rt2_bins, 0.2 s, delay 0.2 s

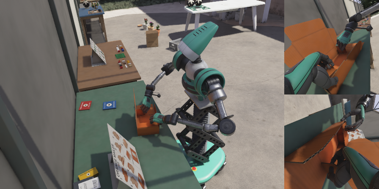R 450 -115 33, 61 -1 -79, 5 100 3, 0, tips 16 34 107, 20 48 107, 6 45 63, -10 43 56, -22 42 50. L 385 94 78, 8 -45 -89, -64 66 -40, 35, tips 15 -21 125, 21 -71 125, 4 -71 125, -12 -74 122, -27 -74 109. Base. Camera 722 1332 1122, -16 -83 -53, -97 24 -8

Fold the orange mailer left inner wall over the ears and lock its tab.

0 128 128 128 128 128 128 255 128 128 128 128 128 128 128 128 128 128 128 128 128 128 128 129 128 126 139 138 125 167 128 128 128 128 128 128 128 128 128 128 128 128 128 128 128 128 128 128
